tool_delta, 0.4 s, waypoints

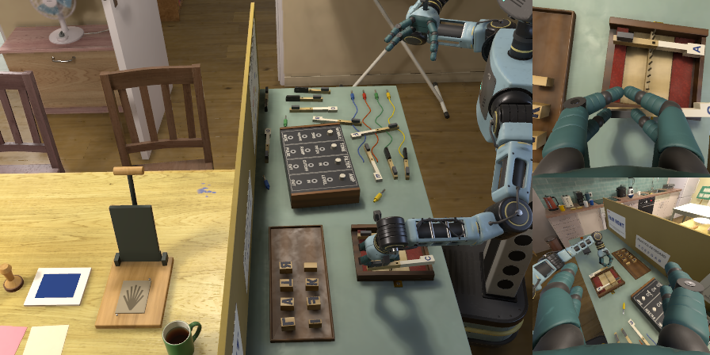R 373 781 1386, -48 39 -79, -84 4 54, 112, tips 19 -66 131, 19 66 131, -19 66 131, -19 -66 131. L 247 1175 967, -4 90 44, 100 -1 10, 0, tips 19 10 127, 19 -5 125, -19 -21 130, -19 21 130. Base. Camera 1264, -3 67 74, 100 4 0

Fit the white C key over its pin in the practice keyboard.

R500500500500500500500 L517494507495501512500t500500500i500500500m500517494r500481493
